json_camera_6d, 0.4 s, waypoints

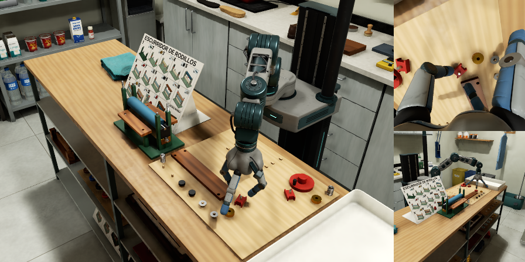R 137 175 1168, 0 82 57, -87 -28 41, 39, tips 0 -30 157, 124 0 138, 0 29 157, -124 0 138. Base. Camera 875, 0 -83 -56
{"arm": {"position": [0.137, 0.175, 1.168], "rotation": [-0.493, 0.492, -0.717, -0.870, -0.282, 0.405], "gripper": 0.039, "thumb": [0.000, -0.030, 0.157], "index": [0.124, 0.000, 0.138], "middle": [0.000, 0.029, 0.157], "ring": [-0.124, 0.000, 0.138]}, "base": [0.000, 0.000, 0.000]}

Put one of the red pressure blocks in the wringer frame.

{"arm": {"position": [0.137, 0.209, 1.193], "rotation": [-0.482, 0.495, -0.722, -0.876, -0.267, 0.402], "gripper": 0.039, "thumb": [0.000, -0.029, 0.157], "index": [0.124, 0.000, 0.138], "middle": [0.000, 0.029, 0.157], "ring": [-0.124, 0.000, 0.138]}, "base": [0.000, 0.000, 0.000]}
